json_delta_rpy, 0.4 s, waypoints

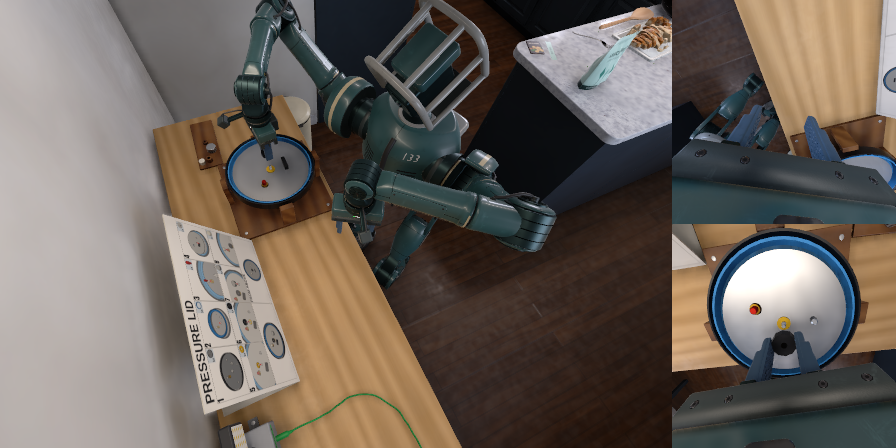R 346 -272 183, 0 0 -100, -32 -95 0, 30. L 371 79 194, 0 0 -100, 58 -82 0, 60. Base. Camera 685 273 901, -37 -30 -88, -67 74 3

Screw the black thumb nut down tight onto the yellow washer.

{"right": {"position": {"x": 0.3, "y": 0.5, "z": -5.3}, "rotation": {"roll": 0.3, "pitch": -0.1, "yaw": 0.2}, "grip": 0.00}, "left": {"position": {"x": 0.3, "y": -0.1, "z": 0.2}, "rotation": {"roll": -0.1, "pitch": 0.1, "yaw": 0.0}}, "base": {"forward": -0.1, "left": 0.0, "turn_left": 0.0}}
